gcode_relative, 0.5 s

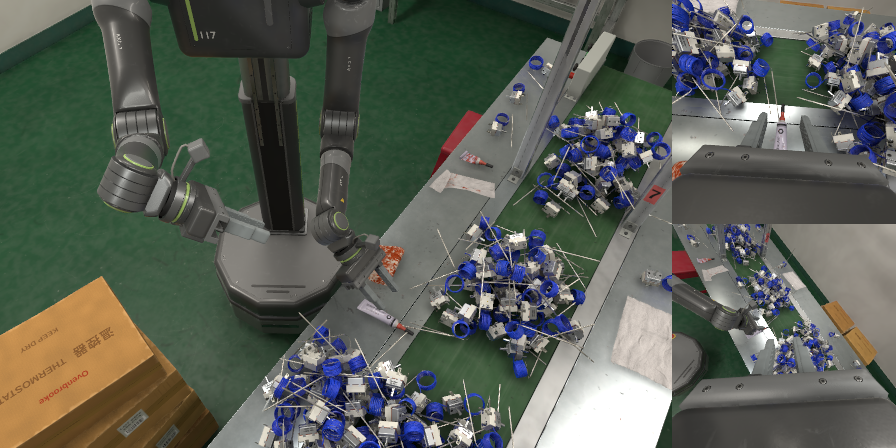R 627 88 477, -6 79 -60, 83 38 41, 25. L 540 326 112, 44 62 -65, 82 -57 0, 46. Camera 1117 220 1158, -60 -1 -80, -2 100 0

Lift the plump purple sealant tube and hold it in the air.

T2 G91 G1 X0.5 Y2.4 Z-30.0 A0.4 B-0.4 C0.0 S46.5
